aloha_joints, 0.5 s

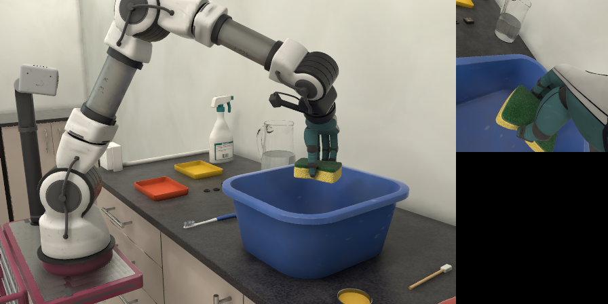R joints 29 22 -23 96 50 68 -105, 730 -424 187, 0 -1 -100, 84 54 0, 44, tips 16 12 124, 21 71 126, 4 69 126, -13 66 122. Camera 46 -1088 445, 54 81 -23, 83 -56 -2
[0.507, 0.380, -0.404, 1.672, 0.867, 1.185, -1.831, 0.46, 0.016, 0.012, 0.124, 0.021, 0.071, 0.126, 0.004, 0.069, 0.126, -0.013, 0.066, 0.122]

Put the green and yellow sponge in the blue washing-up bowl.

[0.514, 0.398, -0.392, 1.709, 0.888, 1.147, -1.873, 0.29, 0.015, 0.020, 0.124, 0.021, 0.068, 0.125, 0.004, 0.066, 0.125, -0.013, 0.064, 0.121]
